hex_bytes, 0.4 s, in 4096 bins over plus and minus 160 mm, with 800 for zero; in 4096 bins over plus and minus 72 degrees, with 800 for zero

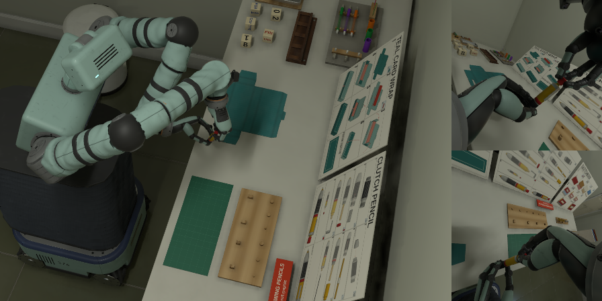R 12 1584 1069, -24 95 21, 40 29 -87, 0, tips 13 33 103, 18 41 104, 3 48 106. L -12 1658 1089, 75 26 -61, -63 0 -77, 10, tips 11 -27 104, 16 -49 106, 3 -51 105. Base. Camera 1777, 2 84 54, 100 -2 0

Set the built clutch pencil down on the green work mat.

8047F9818800800800FFF800800800800800800800800800800800800800800800FFF800800800800800800800800800800800800
